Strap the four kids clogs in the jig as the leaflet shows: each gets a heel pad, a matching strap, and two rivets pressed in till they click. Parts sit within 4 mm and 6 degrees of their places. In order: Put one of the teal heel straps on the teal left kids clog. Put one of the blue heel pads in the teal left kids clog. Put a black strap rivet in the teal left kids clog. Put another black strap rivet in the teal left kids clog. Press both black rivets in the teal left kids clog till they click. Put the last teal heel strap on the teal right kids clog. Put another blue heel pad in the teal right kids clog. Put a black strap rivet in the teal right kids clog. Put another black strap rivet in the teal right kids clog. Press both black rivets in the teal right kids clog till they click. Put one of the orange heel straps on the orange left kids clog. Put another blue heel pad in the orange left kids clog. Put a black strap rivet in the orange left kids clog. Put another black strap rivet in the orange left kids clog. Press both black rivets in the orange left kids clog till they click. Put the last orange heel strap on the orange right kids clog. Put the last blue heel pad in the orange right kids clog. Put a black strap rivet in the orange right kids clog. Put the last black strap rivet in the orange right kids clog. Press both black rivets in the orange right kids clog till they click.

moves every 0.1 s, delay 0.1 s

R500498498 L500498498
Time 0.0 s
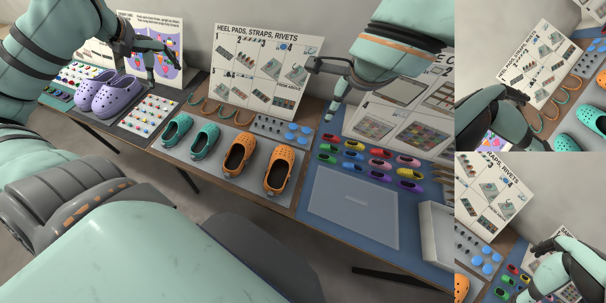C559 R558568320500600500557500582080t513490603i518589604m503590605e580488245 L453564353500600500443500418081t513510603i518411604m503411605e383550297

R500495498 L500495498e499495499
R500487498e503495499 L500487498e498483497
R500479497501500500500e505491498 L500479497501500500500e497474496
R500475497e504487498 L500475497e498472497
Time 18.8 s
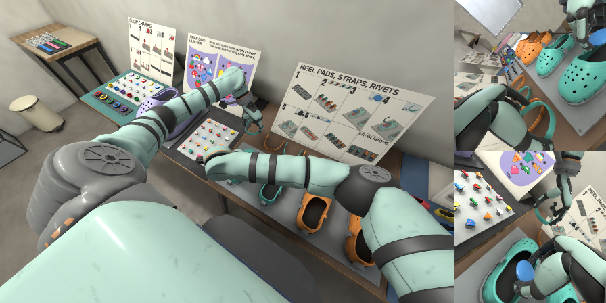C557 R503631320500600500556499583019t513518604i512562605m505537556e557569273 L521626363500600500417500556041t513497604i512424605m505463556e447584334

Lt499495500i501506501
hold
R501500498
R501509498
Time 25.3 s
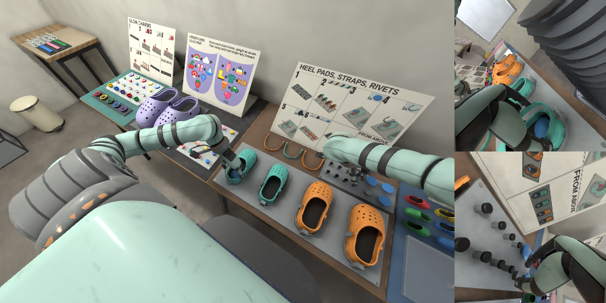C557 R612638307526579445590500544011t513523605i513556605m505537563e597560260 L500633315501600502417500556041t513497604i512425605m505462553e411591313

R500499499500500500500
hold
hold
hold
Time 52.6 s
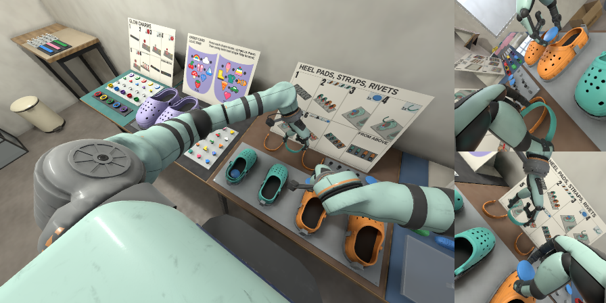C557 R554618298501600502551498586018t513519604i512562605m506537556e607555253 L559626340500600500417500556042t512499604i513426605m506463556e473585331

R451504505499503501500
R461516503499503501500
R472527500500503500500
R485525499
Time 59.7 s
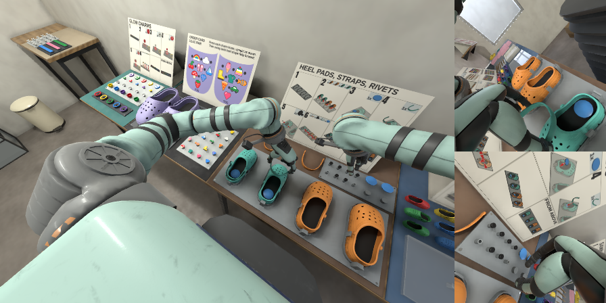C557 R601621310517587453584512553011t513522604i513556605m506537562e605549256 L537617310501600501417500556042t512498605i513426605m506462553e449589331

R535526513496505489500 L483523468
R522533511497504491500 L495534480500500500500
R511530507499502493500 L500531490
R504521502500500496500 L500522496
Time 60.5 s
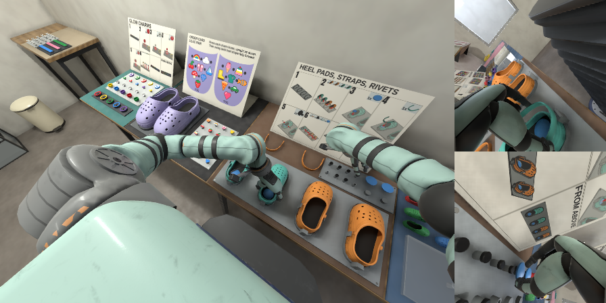C557 R619638316527579445590500543011t513522604i513556605m506537562e589568263 L530633295501600501417500556041t513498605i513426605m506462553e441600321

hold
R500500499
R500505499 L501501501
R500510498 L501504502500499501500
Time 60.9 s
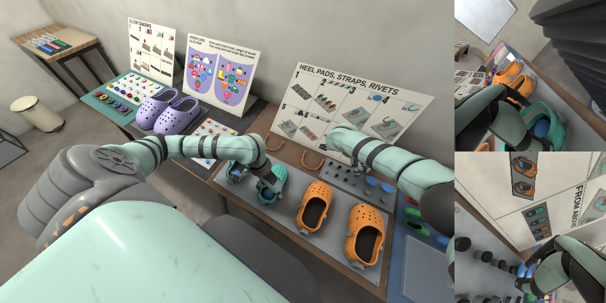C557 R619638316527579445590500544011t513522604i513556605m506537562e589568263 L530633295501600501417500556041t513498605i513426605m506462553e441600321

R500511497 L500504501
R500509498 L500503500500500500500
R499504498500500500500 L500503499
L501502498
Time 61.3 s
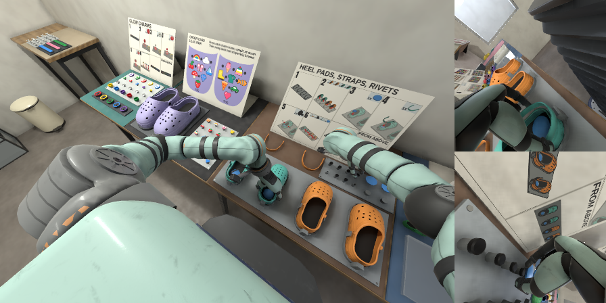C557 R619643316527579445590500544011t513522604i513556605m506537562e586572264 L530635296500600500417500556041t513498605i513426605m506462553e441600321

R500498498 L501502498
L500502499
L499502499
hold
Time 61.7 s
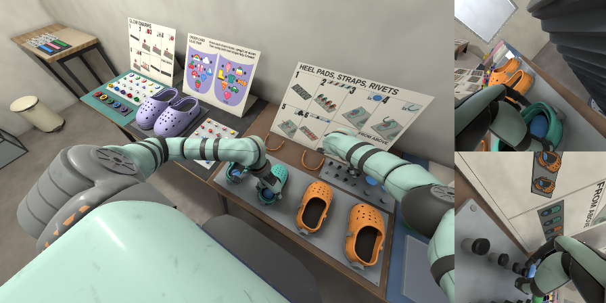C557 R619643316527579445590500543011t513522604i513556605m506537562e585572264 L530637296500600500417500556042t513498605i513426605m506462553e441601320

L500500498
L499499498
hold
hold
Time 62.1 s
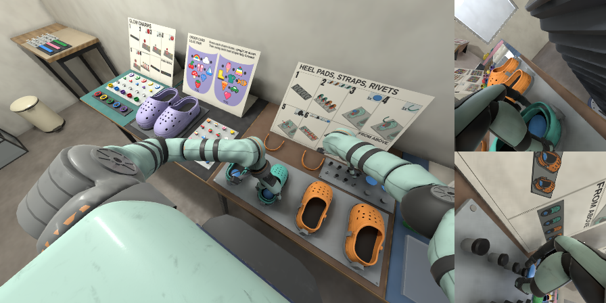C557 R619643316527579445590500543011t513522604i513556605m506537562e585572264 L530637296500600500417500556042t513498605i513426605m506462553e440601320

hold
Rt500505500i500495500 Lt500494500i500506500
Lt500499500i500501500
Ri500495500 Lt500501500i500499500
Rt500504500i501494500 Lt500502500i500498500
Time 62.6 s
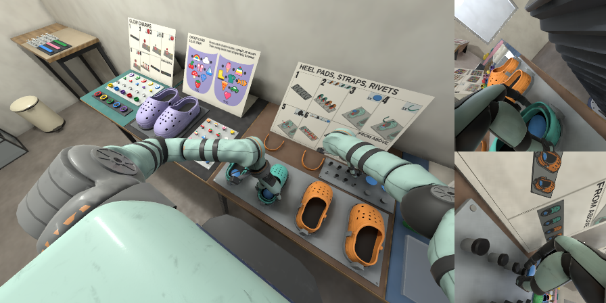C557 R619643316527579445590500543006t513526604i513553605m506537562e585572264 L530637296500600500417500556043t513499605i513425605m506462553e440601320

Rt500504500i501495500 Lt500502500i500498500
Rt500504500i501494500 Lt500502500i500497500
Rt500503499i500496499 Lt500502500i500496500m500500501
Rt501506498i501493497m500500497 Lt500501500i500496500m500501504
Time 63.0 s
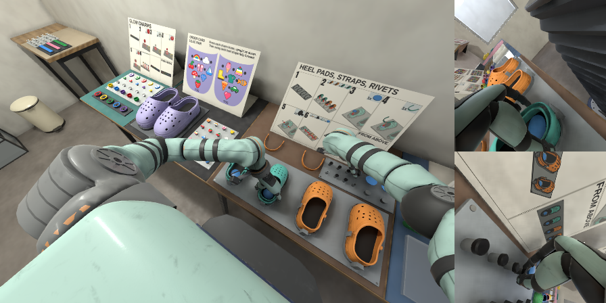C557 R619643316527579445590500543003t512528605i513549606m506537562e585572264 L530637296500600500417500556048t513502604i513421605m506462553e440601320

Ri501494497 Lm500500505
Rt501509498i501491498 Lm500500505
R500495498i501492498m500500497 L500495498m499500505
R500490498t501507499i501493499 L500487498
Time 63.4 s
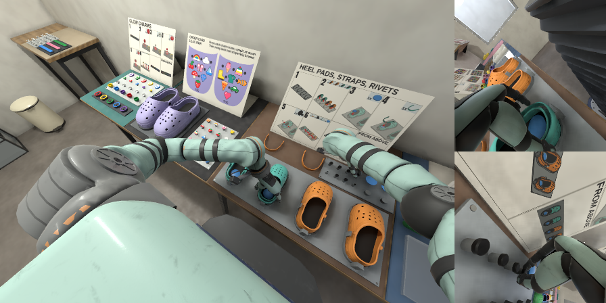C557 R619643316527579445590500543001t513529605i513549606m506537559e586572264 L530637296500600500417500556049t513502604i513419605m506462559e440601320

R499485499t501506499 L500480499m500501503e504494507
R499482499 L500476499
R500485498 L500479499
R500492498 L500489499
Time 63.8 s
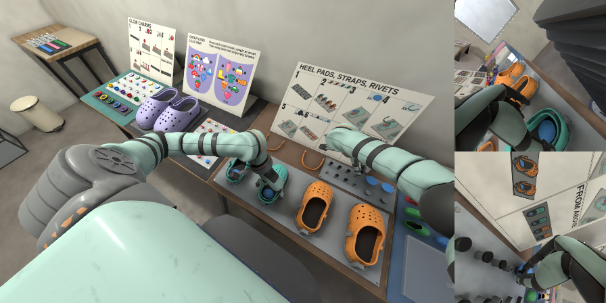C557 R619637316527579445590500544002t513528605i513549606m506537557e589568263 L530629296500600501417500556049t513502605i513419605m505463562e441598323

hold
hold
hold
hold
R499488496502500503500 L501490506501501499500t500495500i500506500
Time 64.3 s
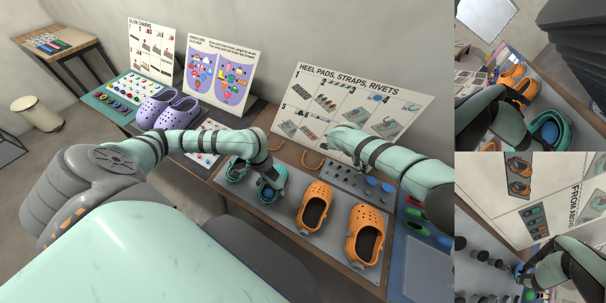C557 R619636316527579445590500543002t513528605i513549606m506537557e590567263 L530627295500600500417500556049t513502605i513419605m506463562e442597324

R497478493505499507500 L503481514503502497500t500489500i500512500
R494471488507498510500e536469480 L509479525505502495500t500488500i500512500
R491468482509497513500e539466473 L516480534507503494500t500489500i500512500
R485471476510497514500 L521485539508504494500t500490500i500512500
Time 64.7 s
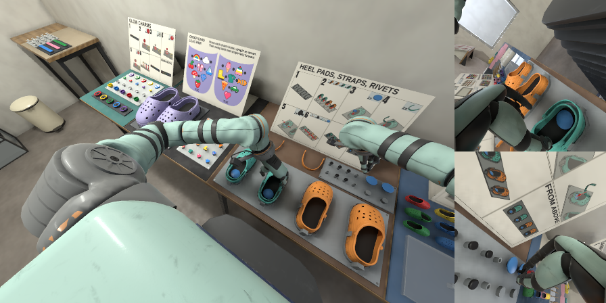C557 R616626312517587454588508547002t513528605i513549606m506537557e606554254 L534619307507599507419501559031t513491605i513432605m506463562e443591328

R480477471510497515500t500508498 L526491541508504494500t500491500i500512500e518496505
R476484466510497516500i501492497m500500499 L529495541508504493500t500491500i500505500e522501502
R474488464510497516500t501509497 L532497539508504493500t500492500i500505500
R472491463510497516500m500500498 L537499533508503493500t500498499i500505499
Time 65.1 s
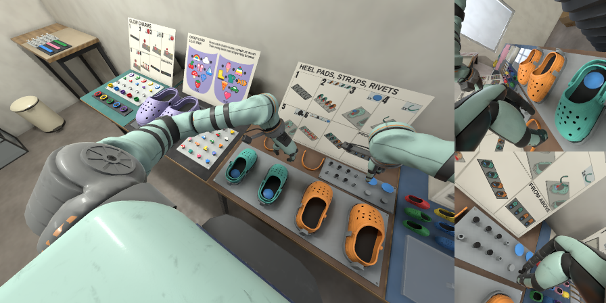C557 R605619299499596470582518555002t512528605i513548606m506537557e619546236 L547617326517597517424502565015t513480605i513441605m506463562e453590331

R471493463510497516500 L542501525509503492500t500499500i500502500
R469494467510497515500 L547502513510504492500t500499500i500501500
R468495474510497515500 L550503503509504492500t500494499i500504499m500500499
R466496482510497516500 L550505494509504492500t500499500i500501500m500500501
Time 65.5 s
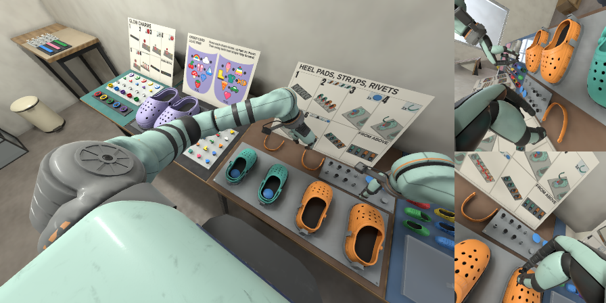C557 R591617286478597486574526562001t513529605i513549606m506537555e625546219 L568618334529592527428502569011t513478604i513445605m506463562e470590328

R464497491510496516500 L550508488509504493500t500499500i500499500
R462497500510496516500 L548512486508503493500
R461498508511496516500 L545517486508503492500
R459500514511496515500 L536527490508503493500
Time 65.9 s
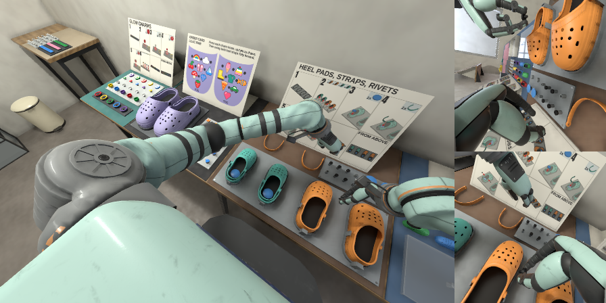C556 R576616285459591497565531570001t513529605i513549606m506537555e626550215 L588623330539586534432501573011t513477604i513444605m506463563e483591323

R458501518511497515500 L526534494507503494500
R459502520511497516500 L514529496505502496500
R461506518512496516500 L505520497503501497500
R465512514512497515500 L500510498
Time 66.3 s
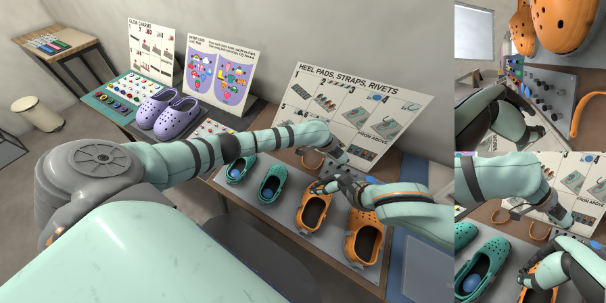C557 R558617293439579508553533578001t513529605i513549606m506537555e624561218 L598636328546580540435500576011t513477604i513444605m506463563e493593314

R472520510511497515500 L499502499
R481532505510497513500
R490540500509498511500e487537483
R495534498e489525488
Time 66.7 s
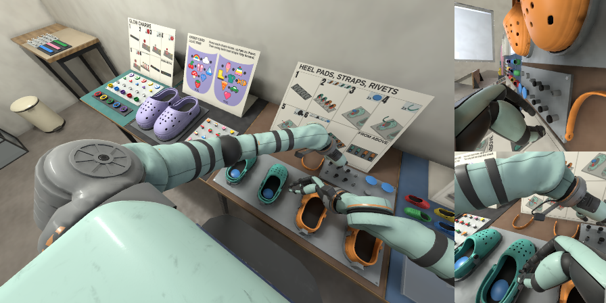C557 R547630297423562516541530586001t513529605i513549606m506537555e618582214 L598637328547579540435500576011t513477604i513444605m506463563e494594313

R498523499502500502500
R499512500t501507498 L498498499
Rt501506498i501494498m500500501
hold
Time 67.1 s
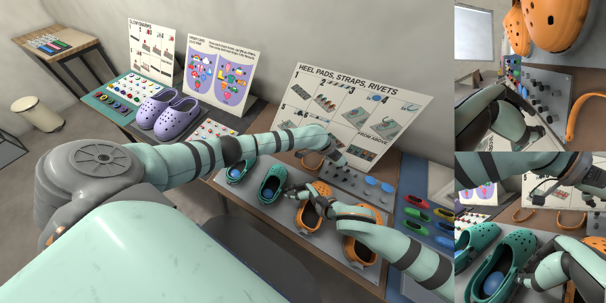C556 R547637297422560517541529587002t513528605i513549606m506537555e615587213 L598638328547579540435500576011t513477604i513444605m506463563e494594313

hold
Rm500500501
hold
R498499500 L498498500
hold
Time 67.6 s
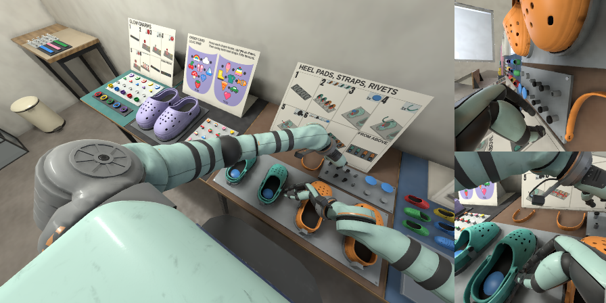C556 R547637297422560517541529587002t513528605i513549606m506537557e615587213 L598638328547579540435500576011t513477604i513444605m506463563e494594313

R498498500
hold
hold
L498505500
L499511501
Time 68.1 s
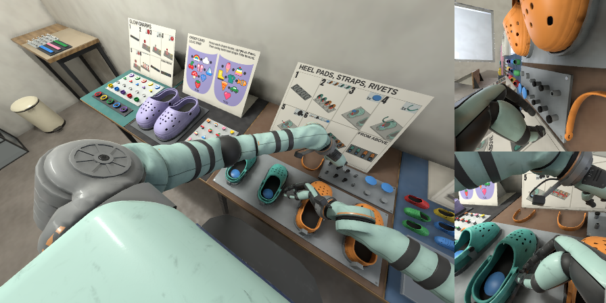C556 R546637297422560517541529587002t513528605i513549606m506537557e615587213 L598638328547579540435500576011t513477604i513444605m506463563e494594312

L499511501
L499508500
L498504500
hold
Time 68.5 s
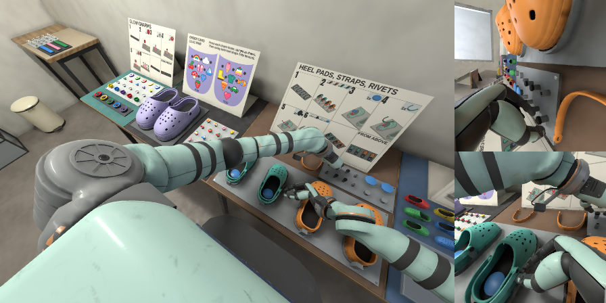C556 R546637297422560517541529587002t513528605i513549606m506537557e615587213 L598643329547579540435500576011t513477604i513444605m506463563e495594311

hold
hold
Lt500495500i500504500
hold
Li500504500
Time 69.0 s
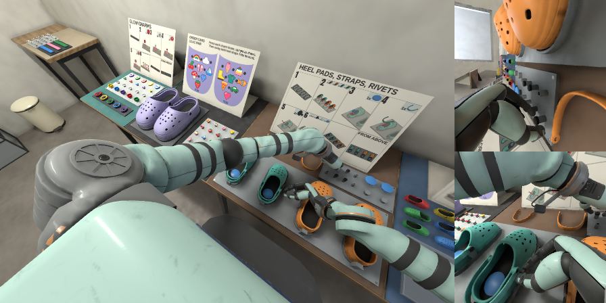C556 R546637297422560517541529587002t513528605i513549606m506537557e615587213 L598643329547579540435500576008t513475604i513445605m506463563e495595311

Lt500496500i500504500
Lt500496500i500504500
Lt500496500i500504500
Lt500498499i500502499m500500499
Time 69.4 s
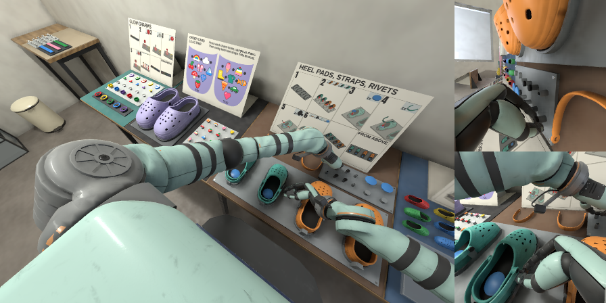C556 R546637297422560517541529587002t513528605i513549606m506537557e615587213 L598643329547579540435500576003t513471605i513449606m506463563e495595311

Lt501495498i501506498m500500497
L499494499499499500500
L498487499498498500500t501493498i501506498m500500497
L497479500496496501500m500500497
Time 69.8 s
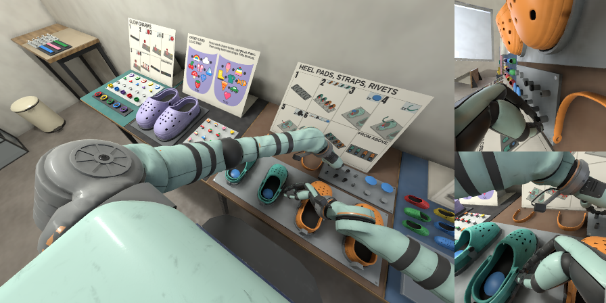C556 R546637297422560517541529587002t513528605i513549606m506537557e615587213 L598641329546579540434501575002t513471604i513450605m506463560e495594312

L495472500492493502500
L494469499489491502500m500500497
L492470500487489502500
L489474502486489502500
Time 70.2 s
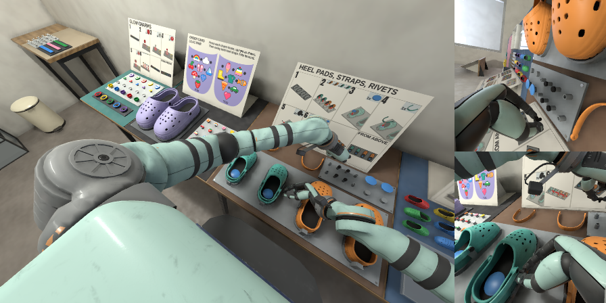C556 R546637297422560517541529587002t513528605i513549606m506537557e615587213 L596629329538586532424510564002t513471604i513450605m506463557e491593316

L485478503486489502500m500500498
L480483505487489502500
L477487506487489503500
L474490507486489503500
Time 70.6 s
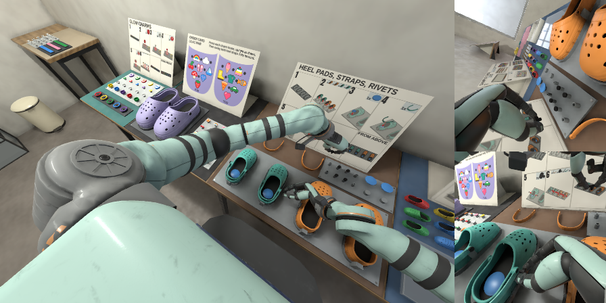C556 R546637297422560517541529587002t513528605i513549606m506537557e615587213 L589622330532592521415518549002t513471604i513450605m506463555e486593319

L472493508486489502500
L471494509487489502500
L471495509486489503500
L471495509486489503500
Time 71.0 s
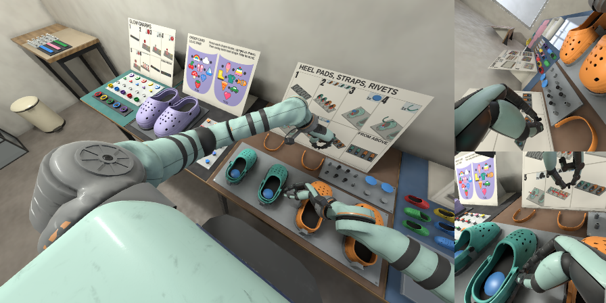C556 R546637297422560517541529587002t513528605i513549606m506537557e615587213 L575620334525597504406523527002t513471604i513450605m506463555e473596323

L471495509487489502500
L470495508487489502500
L470496508486489503500e473495509
L471496507486489503500e473494509
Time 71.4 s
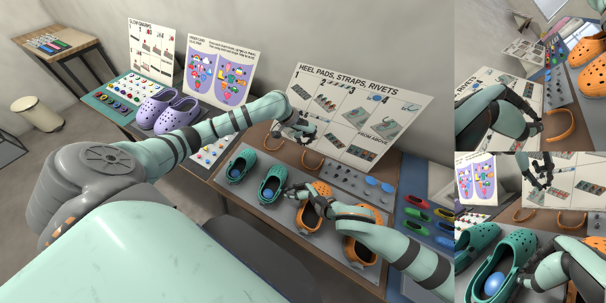C556 R546637297422560517541529587002t513528605i513549606m506537557e615587213 L563618337522597490403523508002t513471604i513450605m506463555e465597325

L472496504487489503500
L473496499487489503500
L474496495486489502500
L475497491486489502500
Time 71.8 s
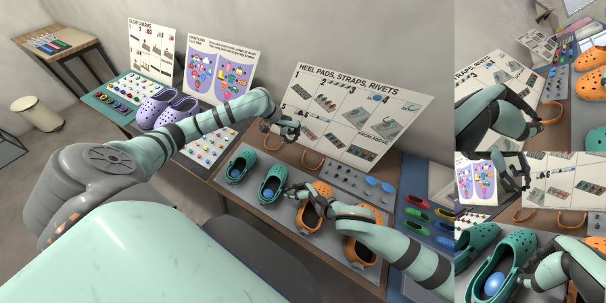C557 R546637297422560517541529587002t513528605i513549606m506537557e615587213 L550617337522594472403518483002t513471604i513450605m506463555e449595327

L476498488487489503500
L476499485487489503500
L477499481486489502500
L477499479486489502500
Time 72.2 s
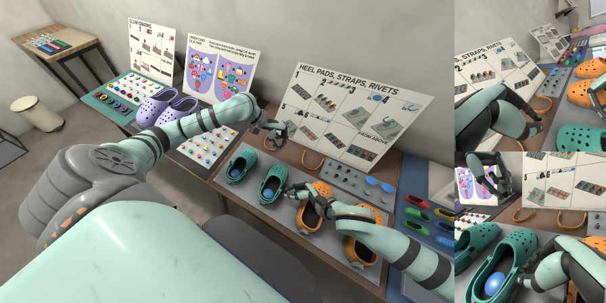C557 R547637297422560517541529587002t513528605i513549606m506537557e615587213 L539616330525587458407509463002t513471604i513450605m506463555e437596324

L477498479486490503500
L478499480486490503500e477502488
R500499499 L479501481487489503500e478504486
L480503481487489502500
